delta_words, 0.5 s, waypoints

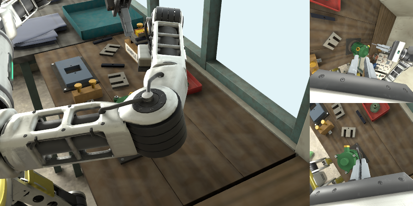R -8 471 706, -12 94 31, 99 9 10, 4. L -92 409 905, 24 71 -67, 24 -71 -66, 18. Base. Camera 679, -2 60 80, 100 3 0

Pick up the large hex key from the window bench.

R left 13 down 5 near 3 tipnear 12 ccw 49 tipright 15 close 4 L near 1 tipaway 0 B500500500
